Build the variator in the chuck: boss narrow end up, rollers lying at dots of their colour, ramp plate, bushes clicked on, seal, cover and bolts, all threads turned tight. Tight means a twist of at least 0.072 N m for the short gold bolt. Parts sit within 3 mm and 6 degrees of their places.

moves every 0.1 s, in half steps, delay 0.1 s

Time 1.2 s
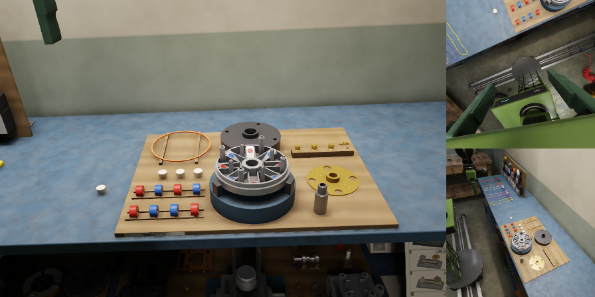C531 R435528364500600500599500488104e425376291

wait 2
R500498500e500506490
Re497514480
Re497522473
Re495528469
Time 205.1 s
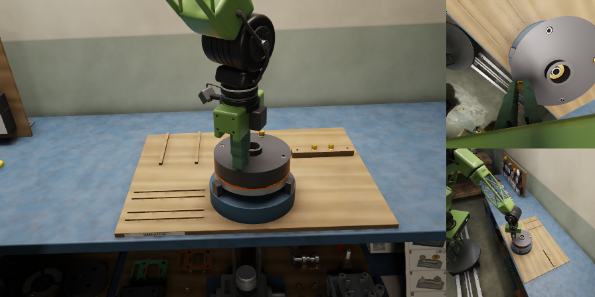C531 R503605406500600500553500585011e447461345

R500500500500584500500
R500500500500584500500
R500500500500582500500
R500500500500582500500
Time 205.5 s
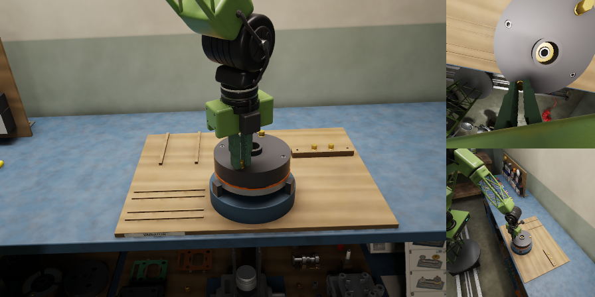C531 R503605406500600500595500531011e447461345

R500500500500582500500
R500500500500582500500
R500500500500584500500
R500500500500584500500
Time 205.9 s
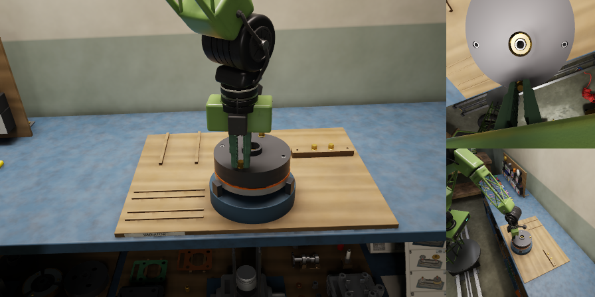C531 R503605406500600500598500478011e447461345

R500500500500582500500
R500500500500582500500
R500500500500582500500
R502500501500582500500
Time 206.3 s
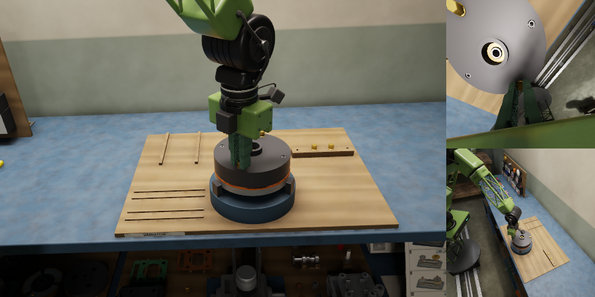C531 R503605406500600500567500426011e447461345

R502500501500584500500
R502500501500584500500
R500500500500582500500
R500500500500582500500
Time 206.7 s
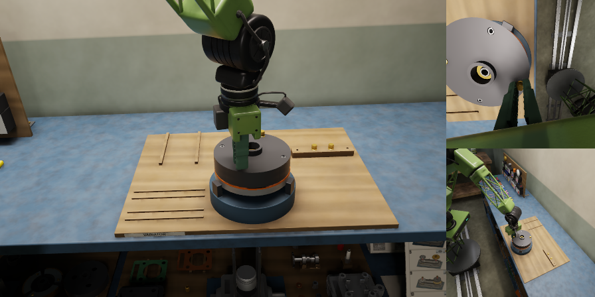C531 R503605406500600500511500401011e447461345

R500500500500582500500
R500500500500582500500
R500500500500584500500
R500500500500584500500
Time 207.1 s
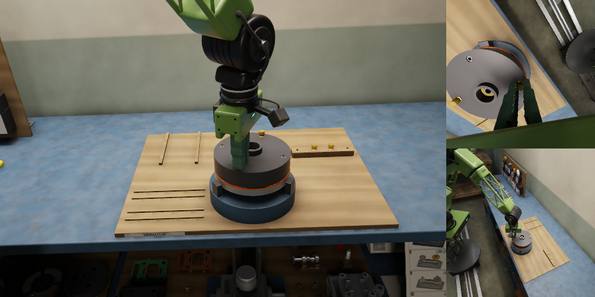C531 R503605406500600500452500412011e447461345

R501500498500582500500
R501500498500582500500
R500500500498582499500
R500500500498582499500
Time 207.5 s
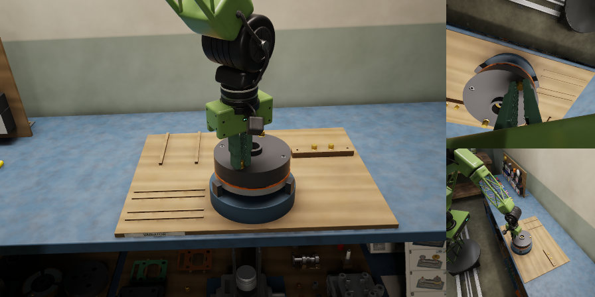C531 R503605406500600500410500456011e447461345

R500500500500584500500
R500500500500584500500
R500500500500580500500
R500500500500570500500
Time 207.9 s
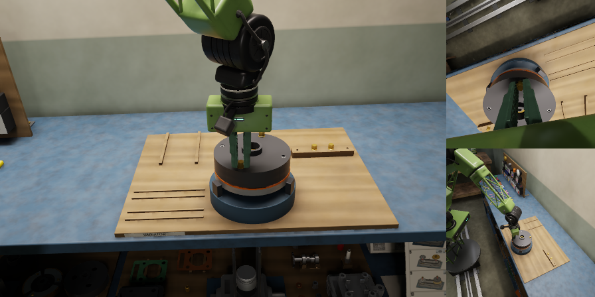C531 R503605406500600500403500523011e447461345

R500500500500556500510
R500500500500534500508
hold
R500500500500482500500
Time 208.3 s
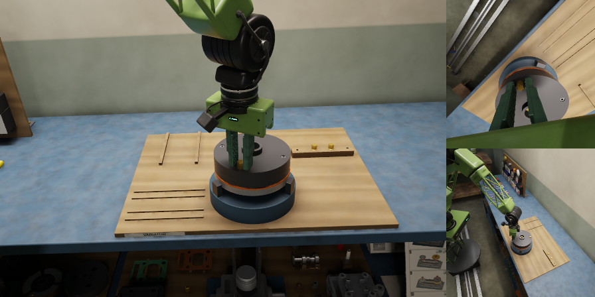C531 R503605406500600500413500549019e447461345

R500500500500456500500
R500500500500436500500
R500500500500424500500
R500500500500418500500
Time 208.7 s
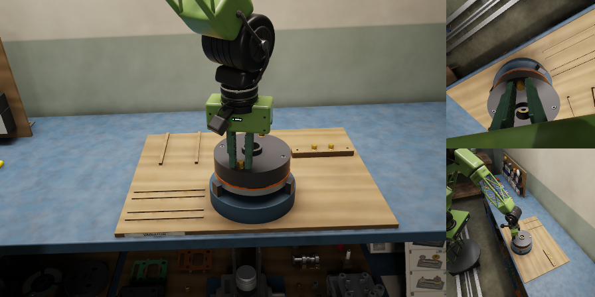C531 R503605406500600500401500515019e447461345

R500500500500416500500
R500500500500416500500
R500500500500418500500
R500500500500418500500
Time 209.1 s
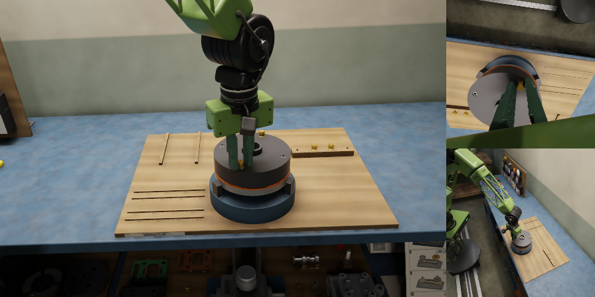C531 R503605406500600500411500455019e447461345

R500500500500416500500
R500500500500416500500
R500500500499418502500
R500500500499418502500
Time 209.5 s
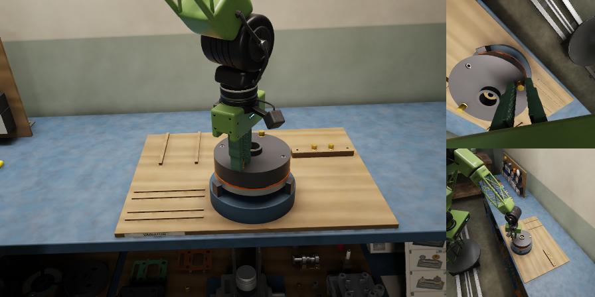C531 R503605406500600500453500411019e446461345

R500500500500416500500
R500500500500416500500
R500500500500418500500
R500500500500418500500
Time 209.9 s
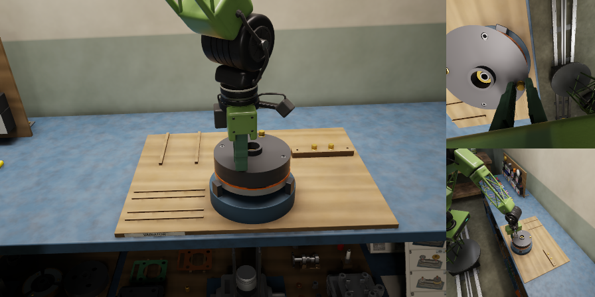C531 R503605406500600500514500401019e447461345

R500500500500418500500
R500500500500416500500
R500500500500416500500
R501500498500418500500
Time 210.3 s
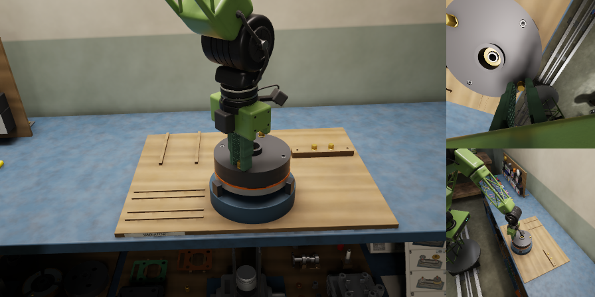C531 R503605406500600500569500427019e447461345

R500500500500418500500
R500500500499416502500
R498500499500416500500
R500502500500418500500
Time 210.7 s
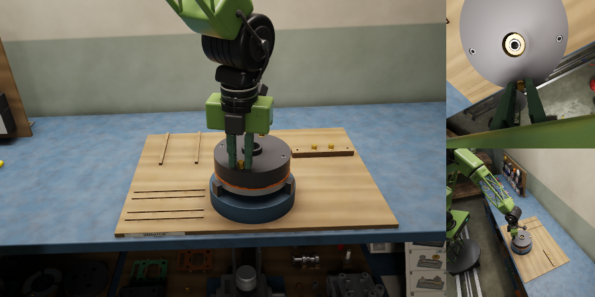C531 R503605406500600500598500481019e447461345

R500500500500418500500
R502500501500416500500
R500500500500416500500
R500500500500418500500
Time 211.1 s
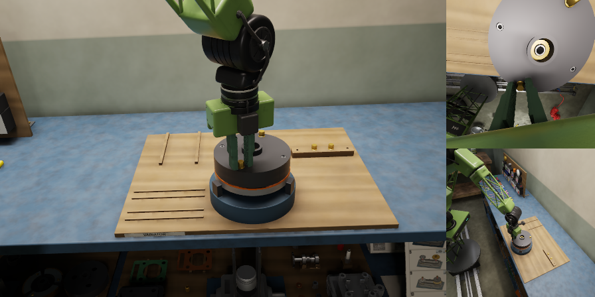C531 R503605406500600500591500541019e447461345

R500500500500418500500
R500500500500418500500
R500500500500416500500
R500500500500418500500
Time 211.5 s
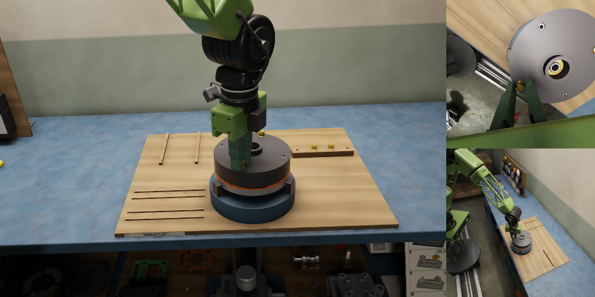C531 R503605406500600500543500590019e447461345

R500500500500428500500
R500500500500440500500
R500500500500462500500
hold
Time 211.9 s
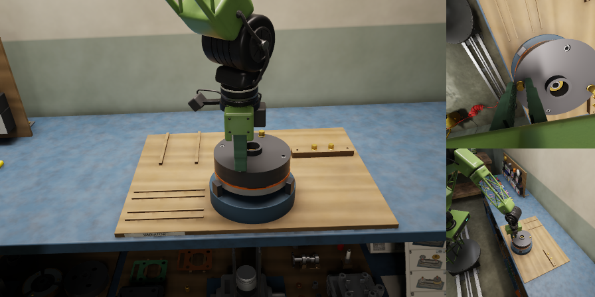C531 R503605406500600500503500600019e447461345

R500500500500498500500
R500500500
R500500500500500500489
R500500500500502500500
R500500500500506500500
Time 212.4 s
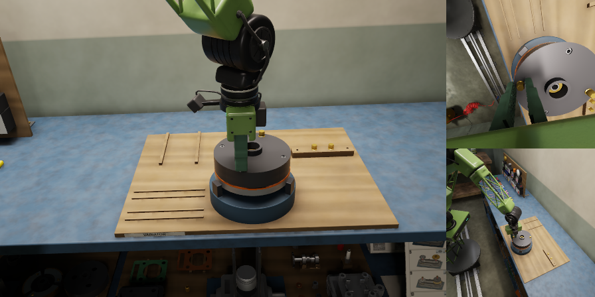C531 R503605406500600500500500600019e447461345

R500500500500520500500
R500500500500538500500
R500500500500558500500
R500500500500572500500
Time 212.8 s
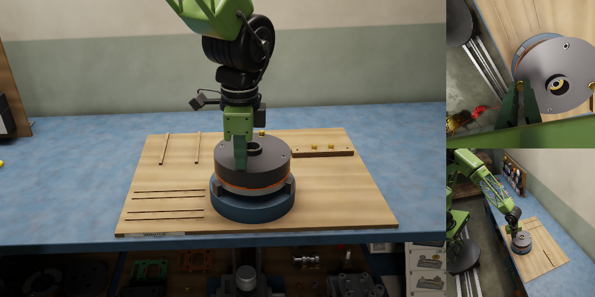C531 R503605406500600500515500599011e447461345

R500500500500580500500
R500500500500582500500
R500500500500584500500
R500500500500584500500
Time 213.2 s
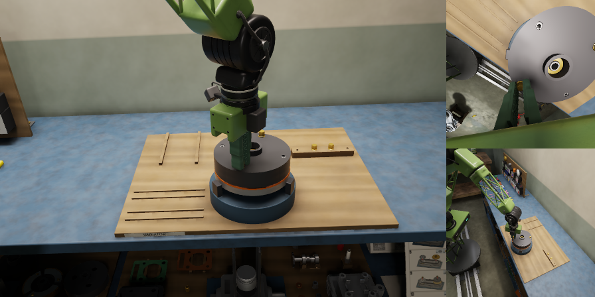C531 R503605406500600500566500575011e447461345

R500500500500582500500
R500500500500582500500
R500500500500582500500
R500500500500582500500
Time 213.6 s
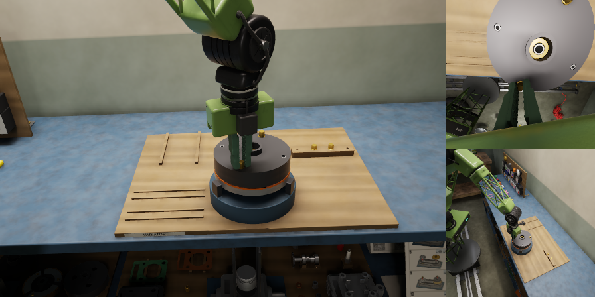C531 R503605406500600500597500523011e447461345

R500500500500582500500
R500500500500584500500
R500500500500584500500
R500500500500582500500
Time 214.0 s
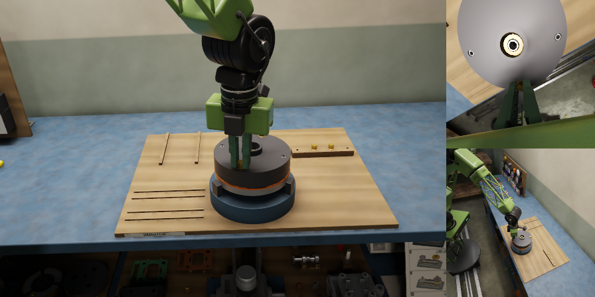C531 R503605406500600500593500462011e447461345

R500500500500582500500
R500500500500582500500
R500500500500582500500
R500500500500582500500
